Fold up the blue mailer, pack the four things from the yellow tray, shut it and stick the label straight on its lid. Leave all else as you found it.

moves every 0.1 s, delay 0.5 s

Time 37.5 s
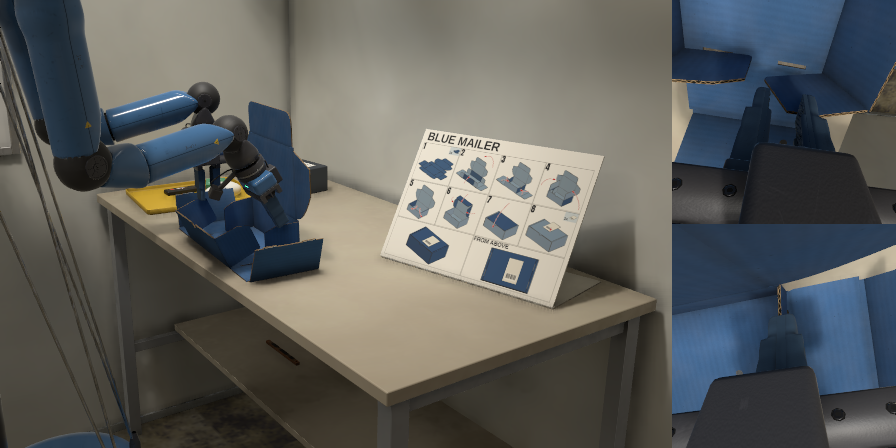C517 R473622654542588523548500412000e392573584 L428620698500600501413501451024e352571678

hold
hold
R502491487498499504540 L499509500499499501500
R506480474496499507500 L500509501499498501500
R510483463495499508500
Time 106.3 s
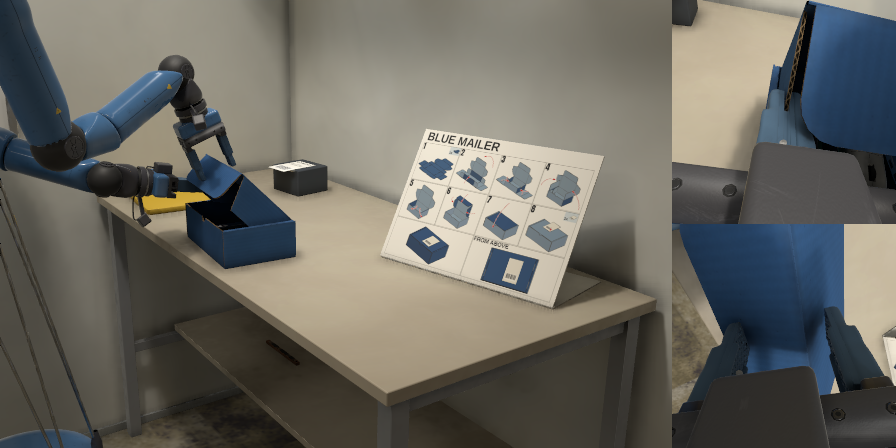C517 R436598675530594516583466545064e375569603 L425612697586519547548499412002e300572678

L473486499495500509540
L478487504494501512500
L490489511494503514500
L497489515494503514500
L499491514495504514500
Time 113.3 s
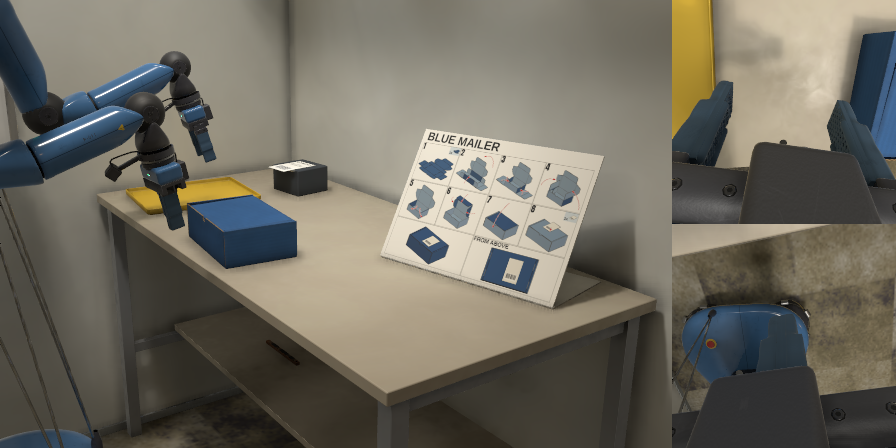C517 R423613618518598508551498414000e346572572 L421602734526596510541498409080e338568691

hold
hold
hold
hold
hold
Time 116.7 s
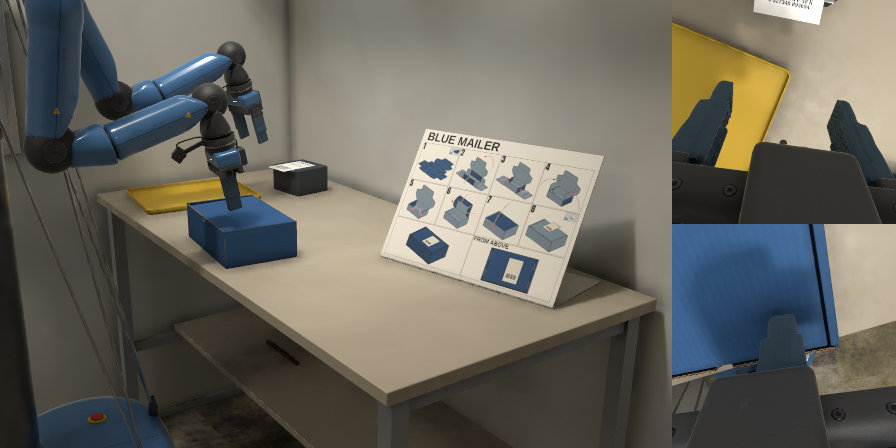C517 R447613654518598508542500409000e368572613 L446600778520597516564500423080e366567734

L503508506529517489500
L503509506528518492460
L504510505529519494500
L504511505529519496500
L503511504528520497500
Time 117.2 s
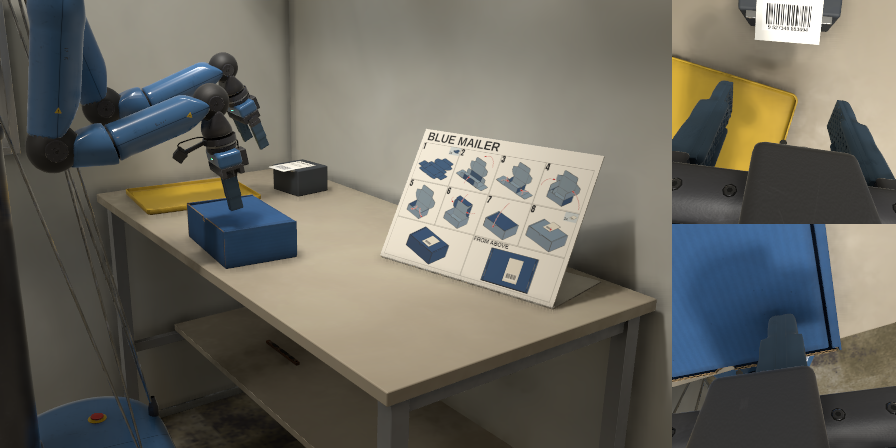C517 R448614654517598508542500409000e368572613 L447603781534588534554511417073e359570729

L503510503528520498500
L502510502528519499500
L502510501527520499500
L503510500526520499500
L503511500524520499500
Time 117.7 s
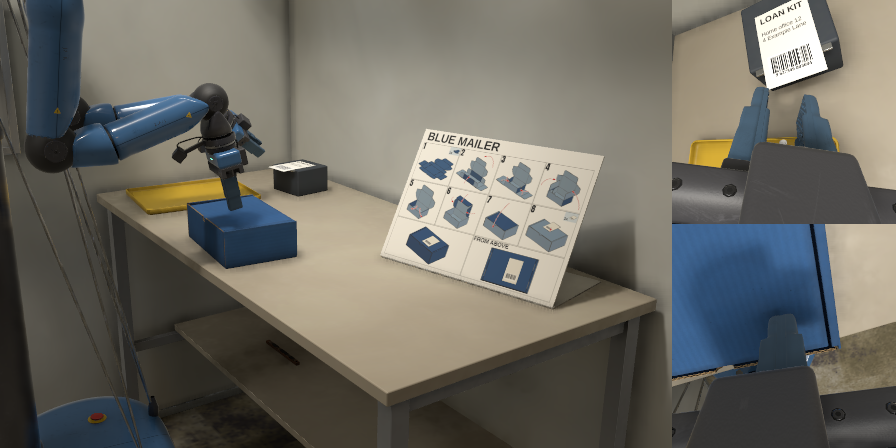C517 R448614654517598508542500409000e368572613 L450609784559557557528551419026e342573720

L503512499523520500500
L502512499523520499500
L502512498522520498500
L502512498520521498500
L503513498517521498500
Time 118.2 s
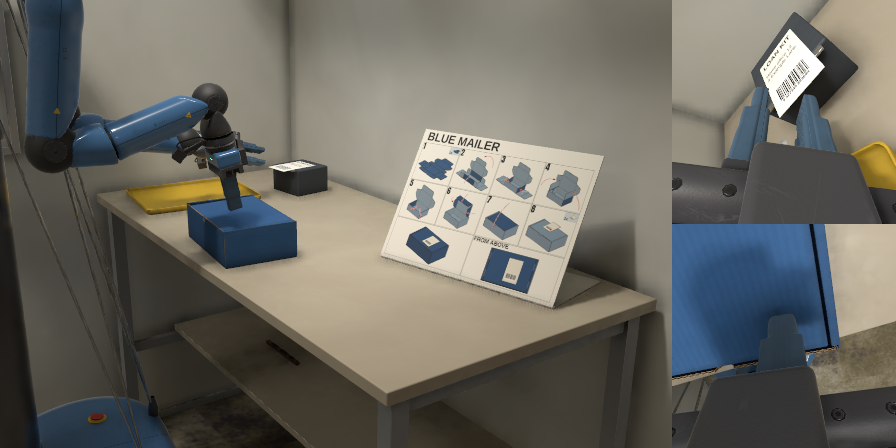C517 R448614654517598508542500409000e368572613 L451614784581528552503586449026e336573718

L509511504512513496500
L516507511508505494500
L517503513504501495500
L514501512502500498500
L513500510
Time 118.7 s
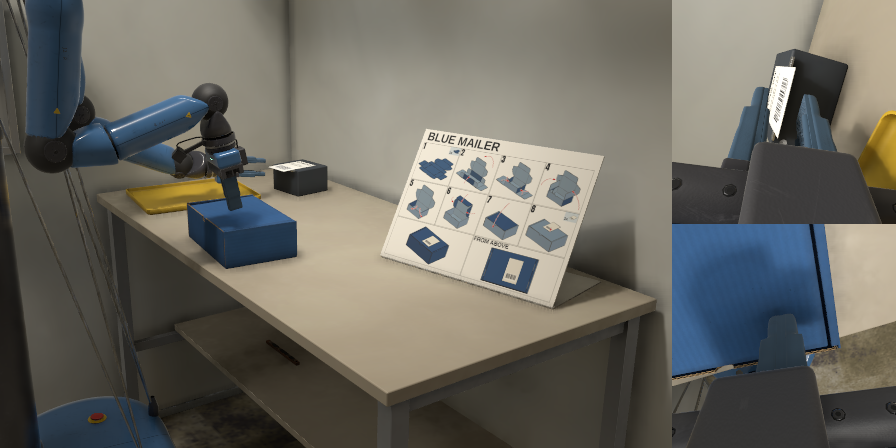C517 R448614654517598508542500409000e368572613 L452621784597509524493599489026e343573724

L512500510500500500474
L508500506
hold
hold
hold
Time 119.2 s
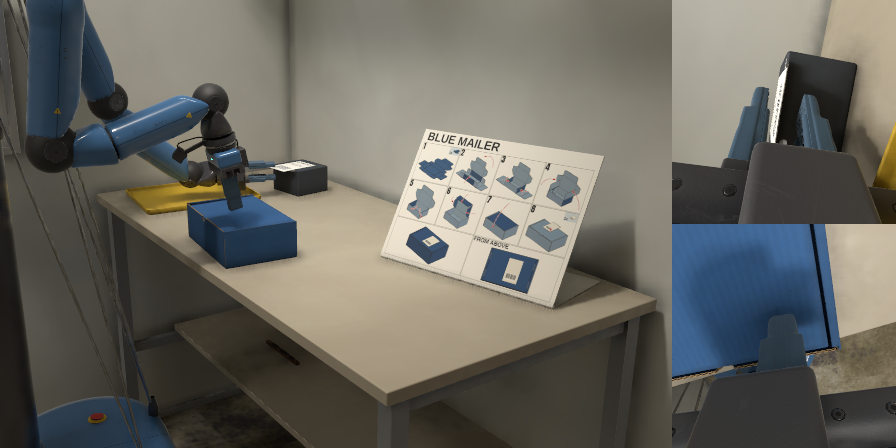C517 R448614654517598508542500409000e368572613 L461624790599500517500600501026e362567742

hold
hold
hold
L498492499
L497482498
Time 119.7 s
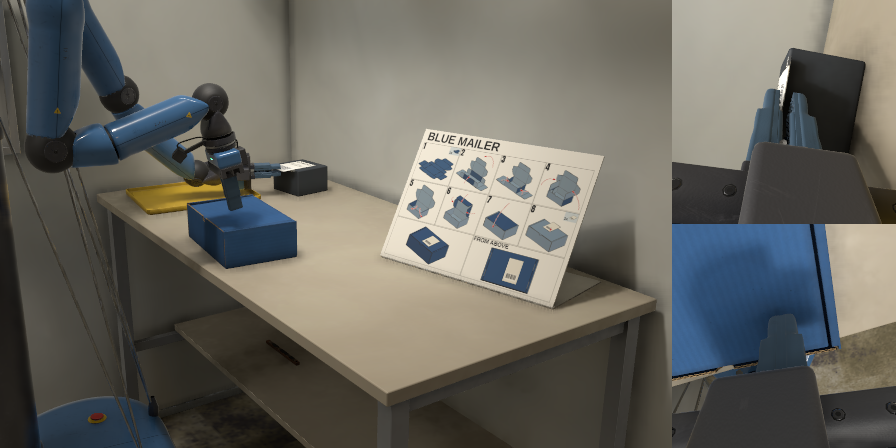C517 R448614654517598508542500409000e368572613 L463624791599499517500600500003e365564745

L491476493
L483472487
L476471481
L469472475
L473480477
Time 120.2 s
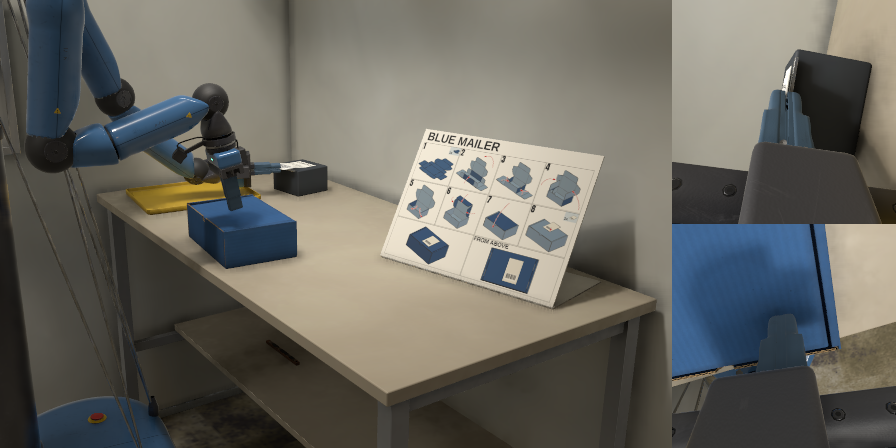C517 R448614654517598508542500409000e368572613 L463621791599500517500600500000e363566743

L487490489
L498497498
hold
hold
hold
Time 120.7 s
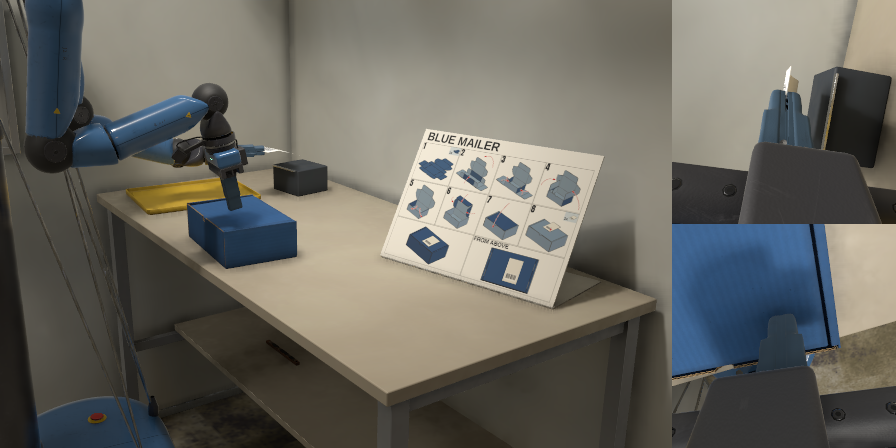C517 R448613654517598508542500409000e368572613 L450607781599500517500600500000e339573721

hold
L499499499
L499500499
hold
hold
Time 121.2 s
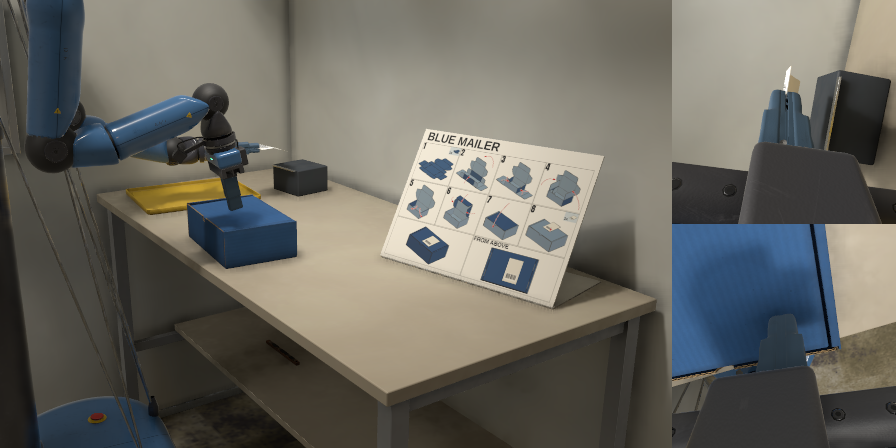C517 R448614654517598508542500409000e368572613 L449606780599500517500600500000e338573720

hold
B498498500
B493494501
B487487503
B481481504
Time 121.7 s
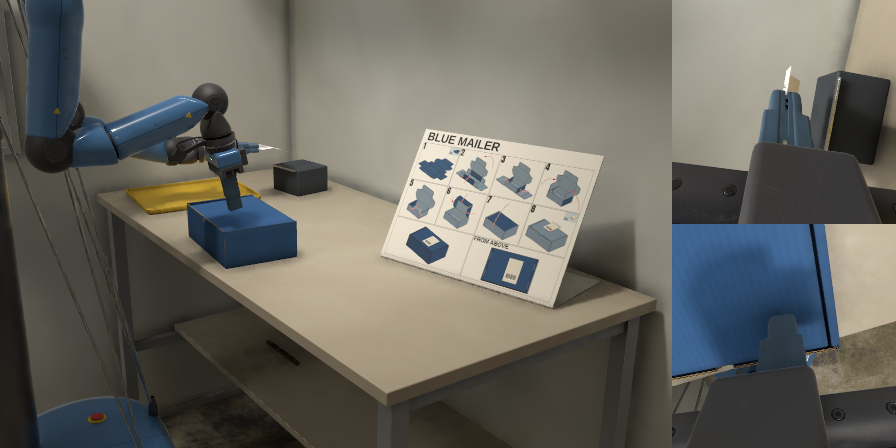C517 R448614654517598508542500409000e368572613 L449606780599500517500600500000e338573720

B475475505
B470471506
B467467506
B465466507
B465466507
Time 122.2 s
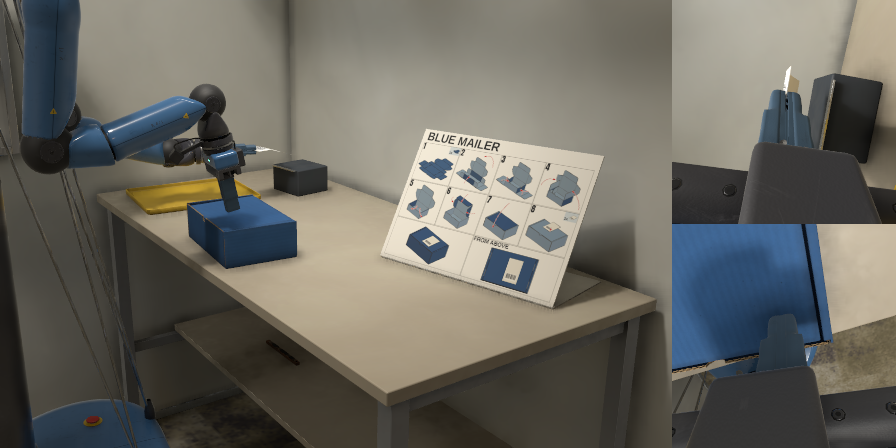C517 R446614650517598507543499410000e367572610 L447607776598500517500600500000e336573716

B467467507
B469469506
B473473505
B478478504
B484484504
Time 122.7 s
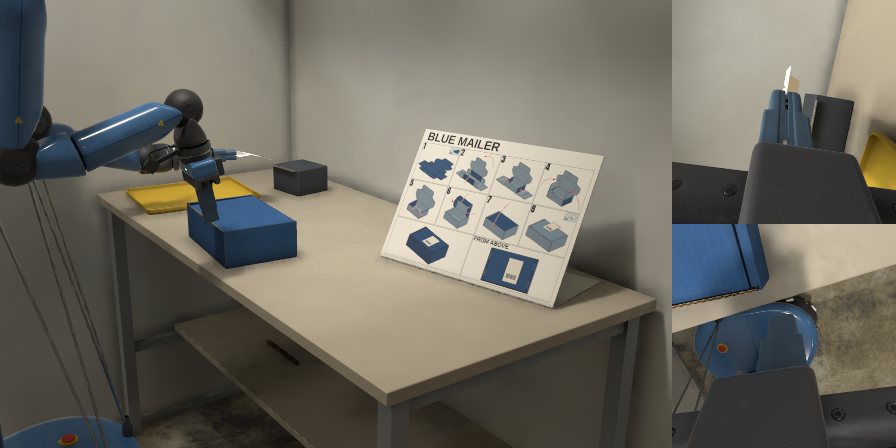C517 R438614629517598508545500411000e360572589 L435606755598500520500600500000e327573694

B490490502
hold
hold
R510499517499488499500 L506503482499502501500
R518497532499476498500 L510503460499505501500
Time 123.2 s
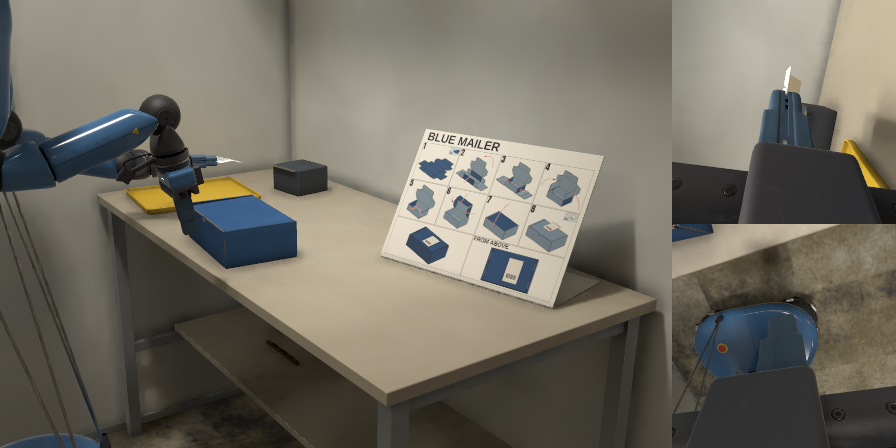C517 R431613611517598509547500412000e354572568 L426605737598500522500600501000e319573673

R520496536499471498500 L511502450499505501500
R520496535499471497500 L511501450499505502500
R520496535499472497500 L511501452499506502500
R520497536499472497500 L511502453499506501500
R520497537499471498500 L511503453499506501500
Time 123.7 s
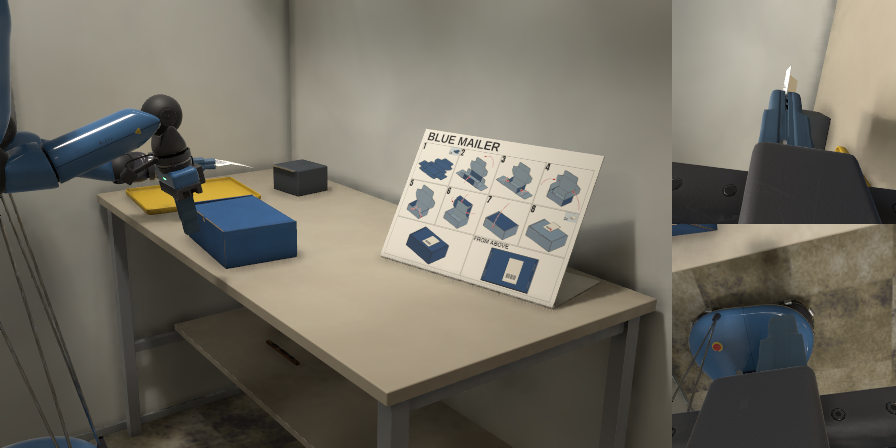C517 R434613617517598511562498421000e359573568 L427607727598501519499600499000e315573667

R520496537499471498500 L511503453499506501500
R520496536499472497500 L512502452499506501500
R519496535499472497500 L512502451499506502500
R519496535499471497500 L511503452499506502500
R520496535500471497500 L510504454499506501500
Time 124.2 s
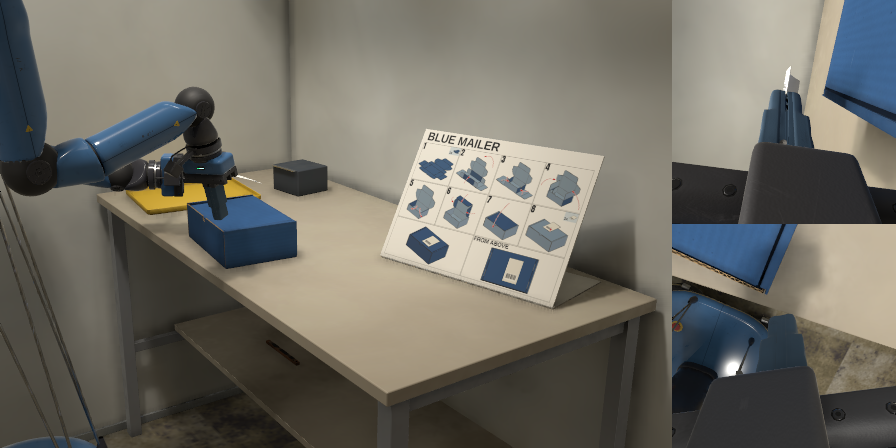C517 R444612634514598516591493460000e372573576 L433608703599504510496600498000e310573664

R520496535499472498500 L507509462498504502500
R518497533499474498500 L504514472498503503500
R511497520500484498500 L500519484498502503500
R503498506 L497520493499501503500
L497512497
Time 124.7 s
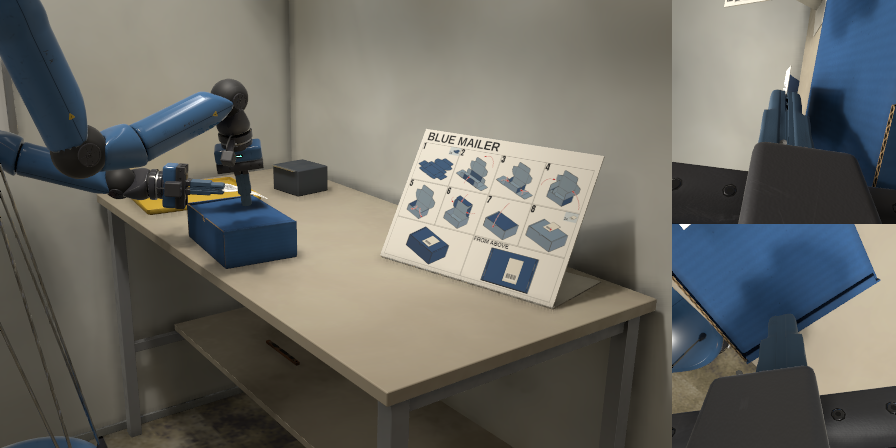C517 R455610654509598520598488515000e388569591 L439609676600507499493600496000e308573667

L499503499500500501500
R499500499500500500500
L500500500
hold
R500501502
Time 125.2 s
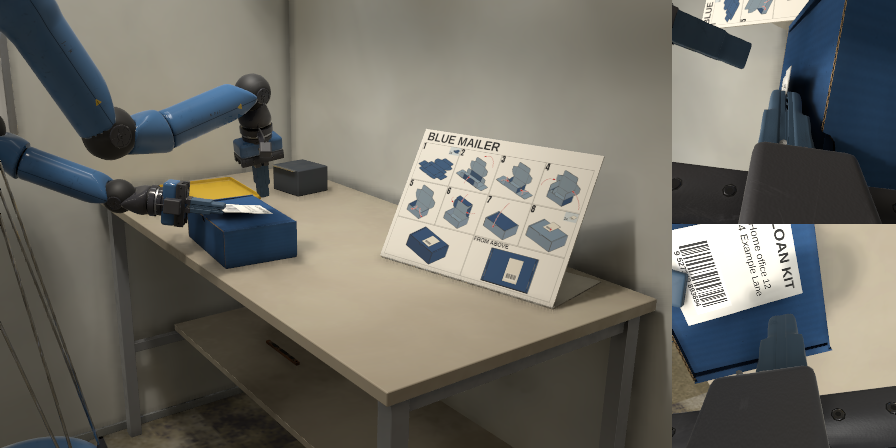C517 R461609665505598521589486543000e399563601 L440618666599512495488599494000e311573668

R497508511498500500500 L500499497
R493516521496500500500 L500499495
R491520527495500500500 L500500497
R492519525495500499500
R495515516
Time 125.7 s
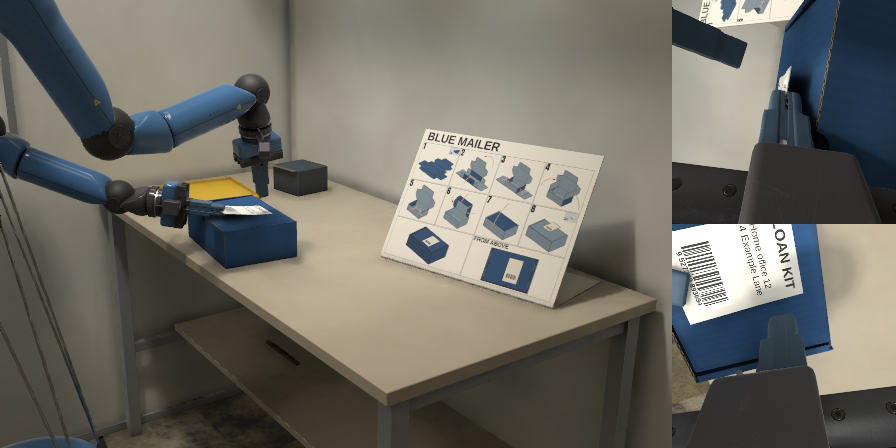C517 R461609665505598521589486543000e399563600 L440618666599512495487599494000e311573668

R498512505
R499510499
R500508499
R500506499
hold
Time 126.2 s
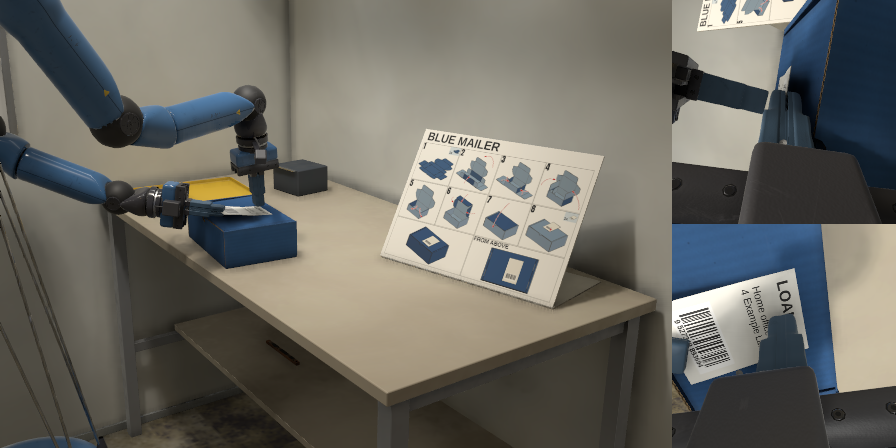C517 R458618676505599514589489545000e400559609 L440618665599512496487599494000e311573668

hold
L500498500
L500495500500500500512
hold
L499497499
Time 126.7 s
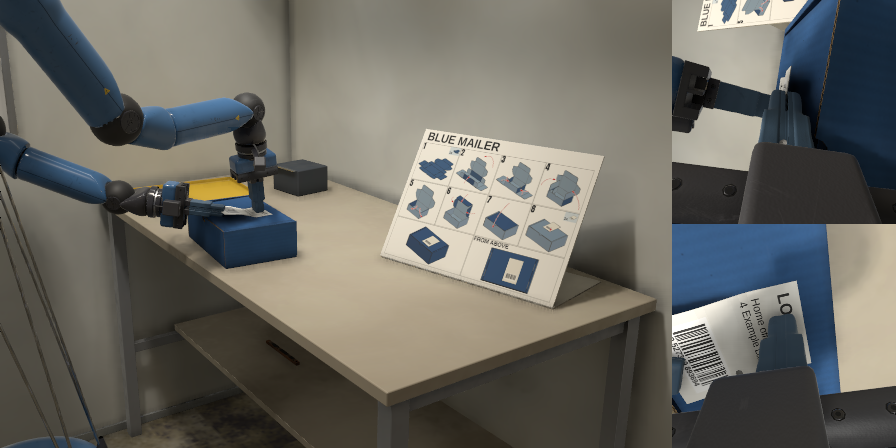C517 R457621677506599514589489544000e401558610 L440618665599512496488599494000e311573668

L499497499
L499497499
hold
L499499500
L491499496
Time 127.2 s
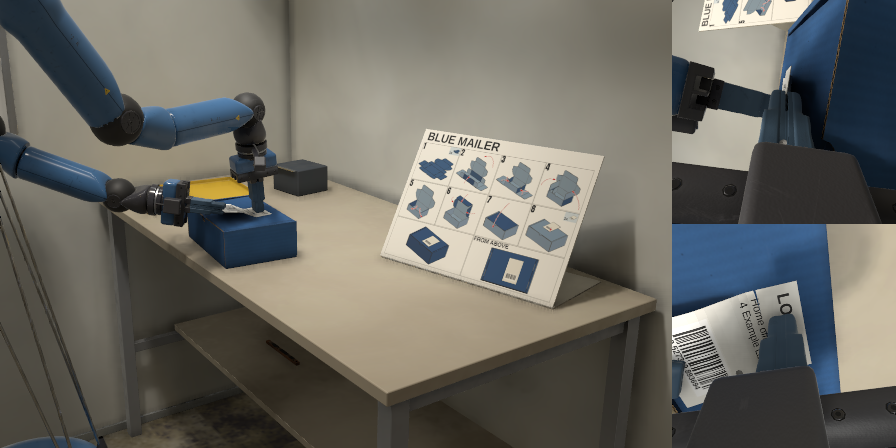C517 R457621677505599514589489544000e401558610 L441617665599512496487599494000e311573668

L481498491
L468494490
L460489492500501500528
L462488497
R500503499 L469489501
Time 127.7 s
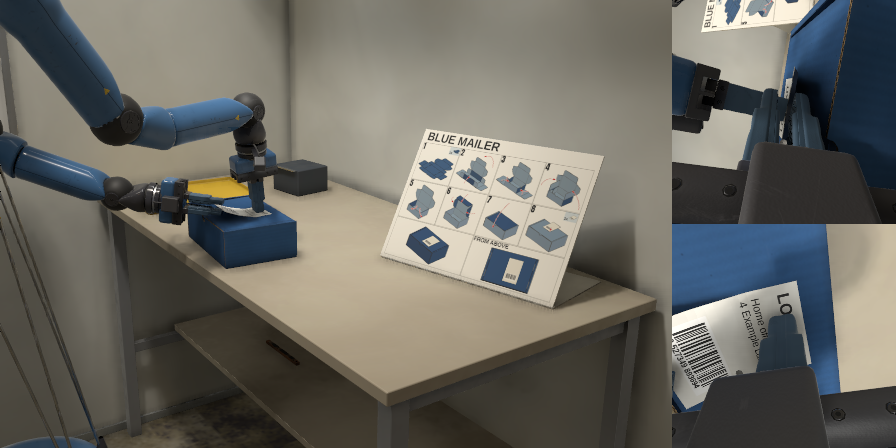C517 R457621677506599514589489544000e401558610 L439615664599512496488599494012e310573668

R500497499 L473490502
R498490498 L475491502
R484490491 L484494501
R471497485
R477508488 L499499499
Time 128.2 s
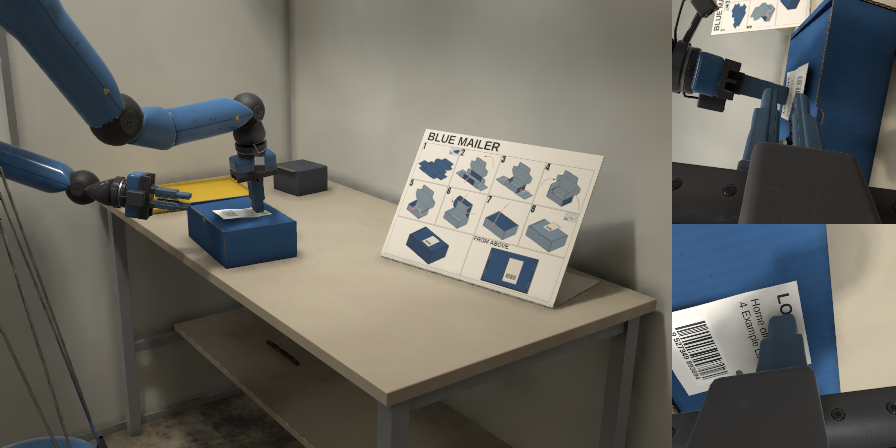C517 R457621677506599514589488544000e401558610 L421611661599513495487599494014e292570670

R492516495
R500513500
R501505501
R500497500
R498490499
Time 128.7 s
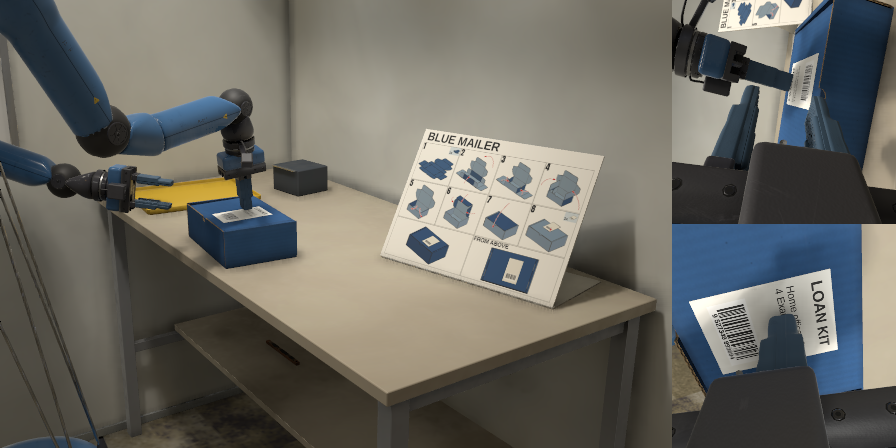C517 R450619673505599514589489544000e395562605 L412608662599512495487599494040e282566672

R484490492
R471497485
R477508488
R492515496
R500512500
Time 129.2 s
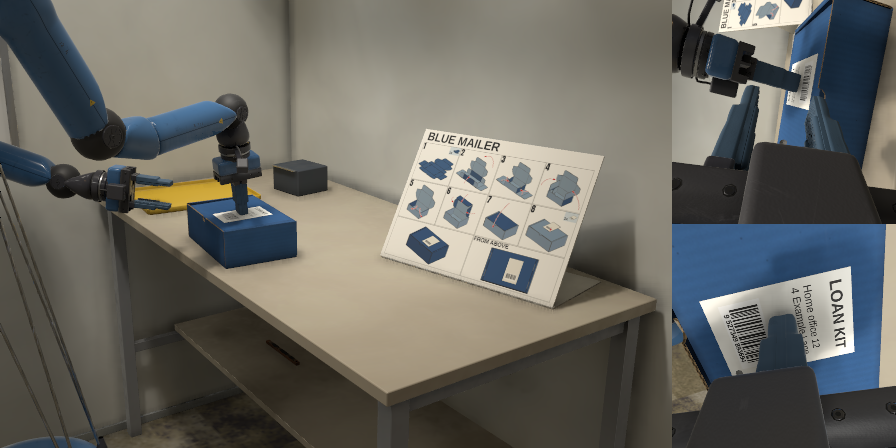C517 R449620672505599514589489544000e393564604 L412608662599512495487599494040e282566672

hold
R501506500
hold
hold
hold
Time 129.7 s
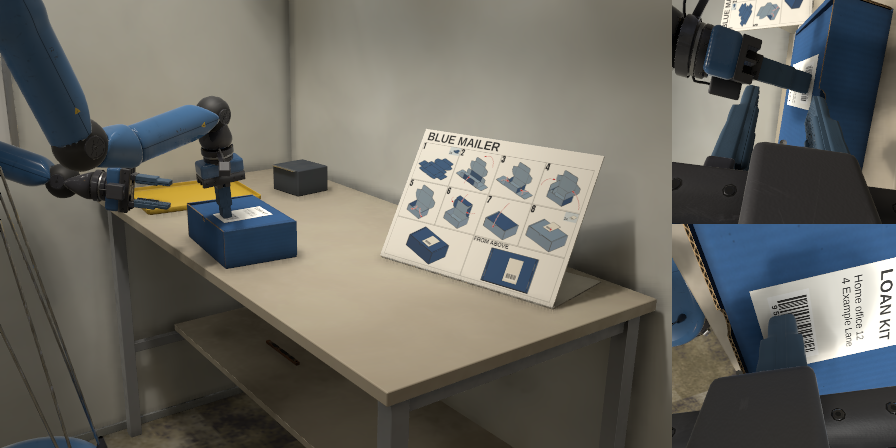C517 R440622668506599514589488544000e387567598 L412608661599512495488599494040e282566672

hold
L502501501
hold
hold
L502500501
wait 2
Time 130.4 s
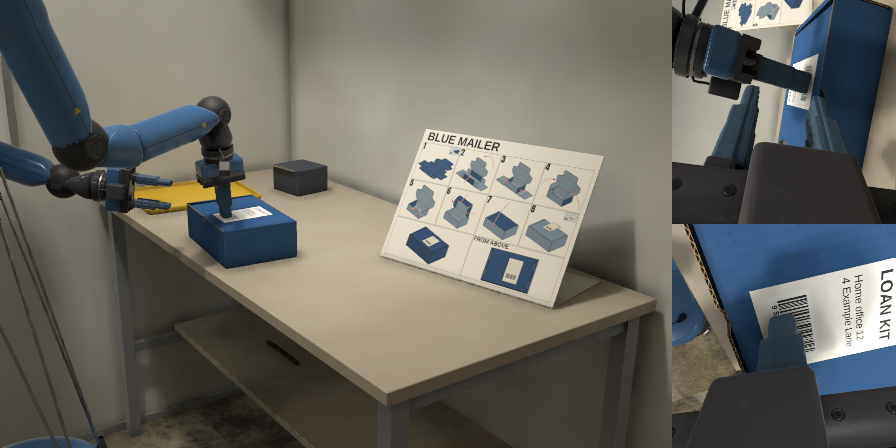C517 R440622668505599514589489544000e387567598 L412608661599512495488599494040e282566672

R501494500
R500484498500501501540
R497481485501508500540
R493485469501515499540
R490488461501517498540
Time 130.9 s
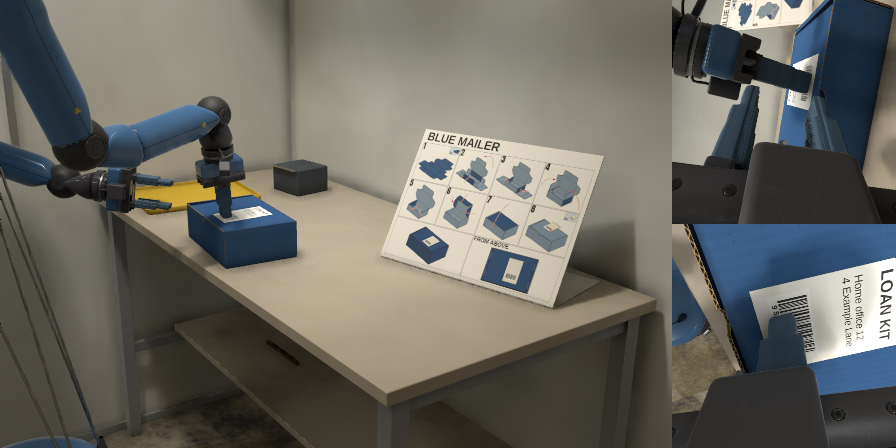C517 R440622668505599514589489544000e387567598 L412608662599512495488599494040e282566671

R490488461501518498540
R491489462501518499540
R491490462500518499532
R491490462500518499500
R491489462500519499500
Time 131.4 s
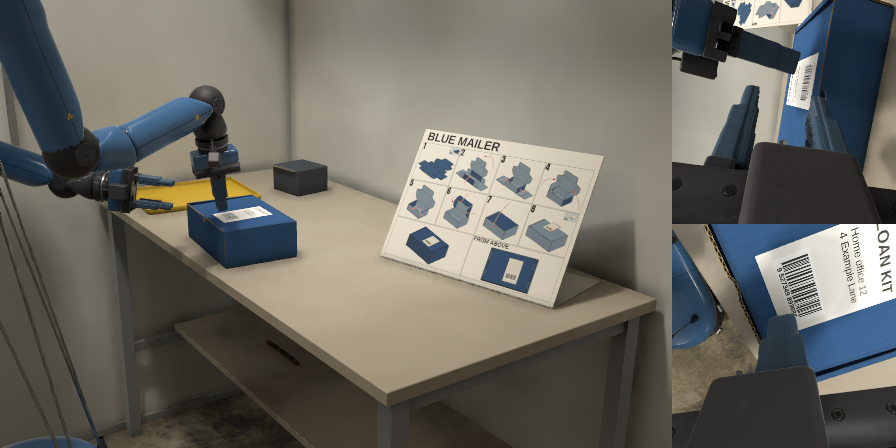C517 R439615659508599514594488531006e384569593 L413608662599512495487599494040e282566671

R491489461501519499500
R491490464501517499500
R494494478500510499500
R498498493
hold
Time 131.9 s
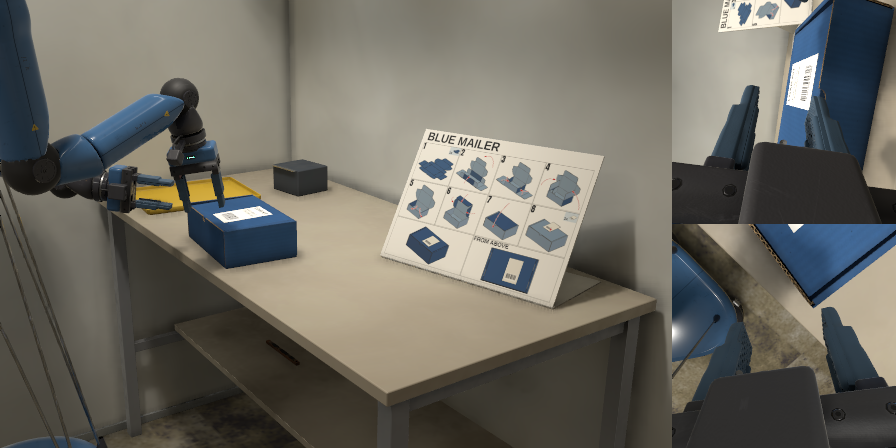C517 R433608636516598511599485493060e369573575 L413608662599512495487599494040e282566671

hold
hold
R500500499
hold
R499500499
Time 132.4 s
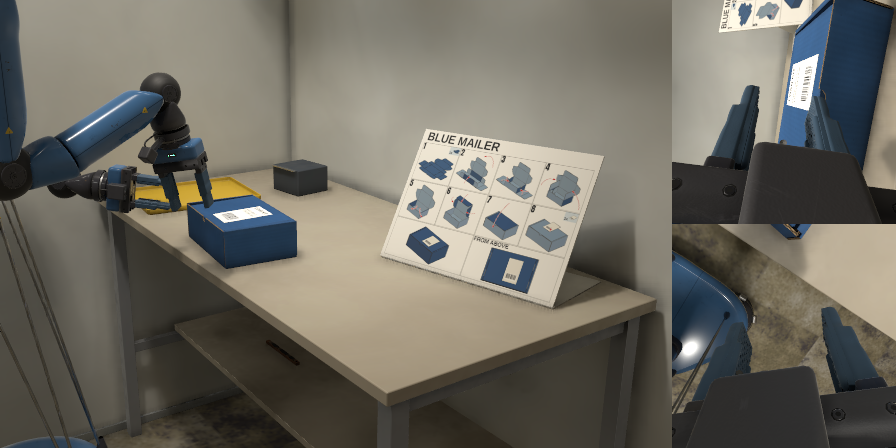C517 R430605626519598509596484477060e363573570 L413608662599512495487599494040e282566671

hold
hold
hold
hold
hold
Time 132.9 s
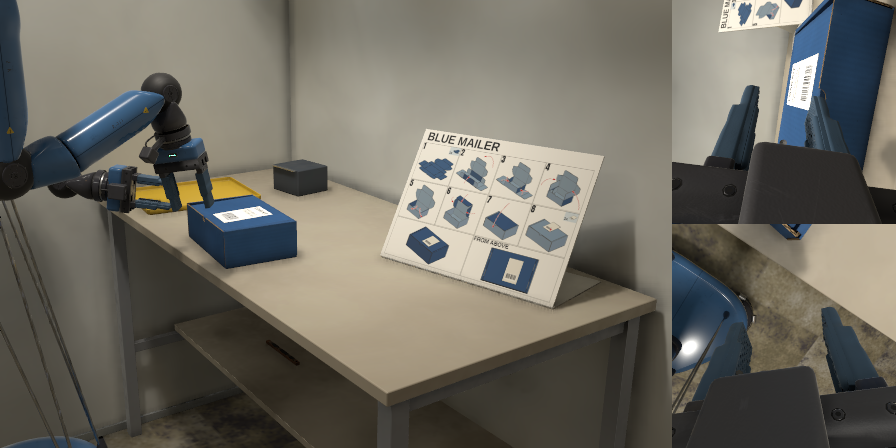C517 R431605626519598509596484477060e363573570 L413608662599512495487599494040e282566671

hold
hold
hold
hold
hold
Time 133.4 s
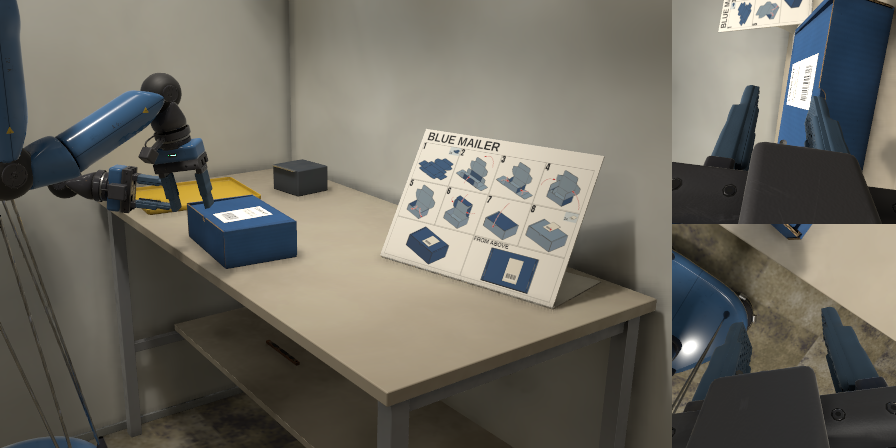C517 R430605626519598509596484477060e363573570 L413608662599512495487599494040e282566671

hold
hold
hold
hold
hold
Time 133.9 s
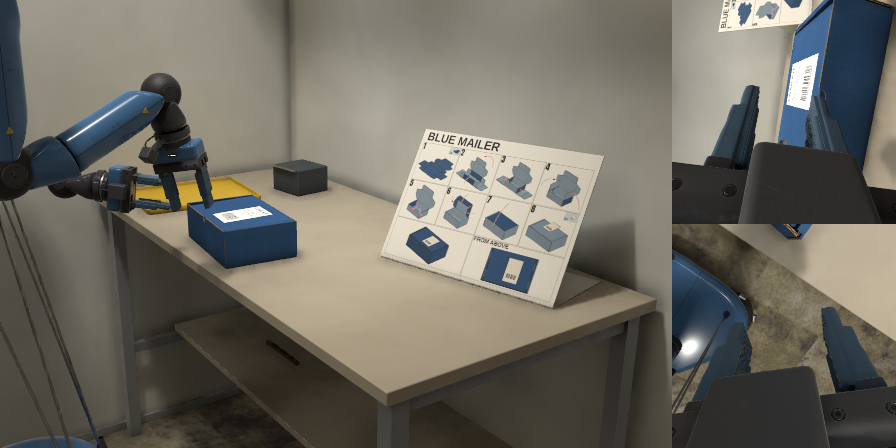C517 R430605626519598509596484477060e363573570 L413608662599512495487599494040e282566671

done
